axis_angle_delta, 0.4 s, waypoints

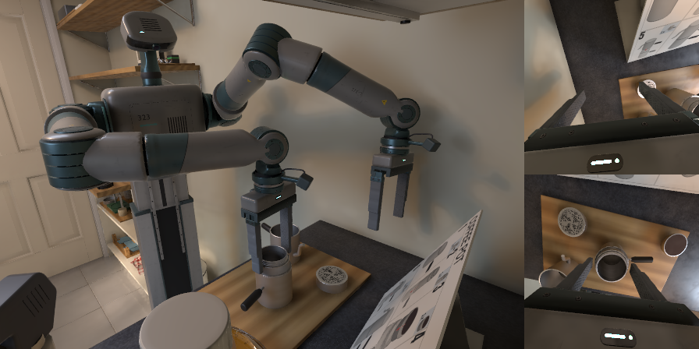R 608 86 120, 0 0 -100, 27 -96 0, 89. L 682 385 156, 5 -12 -99, 19 -97 12, 128. Camera 1102 -225 509, -82 49 -31, 52 85 -5

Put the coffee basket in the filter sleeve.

right position: 2.1 -2.7 4.0; rotation: -0.04 0.01 1.00 1.5
left position: 0.0 0.0 0.0
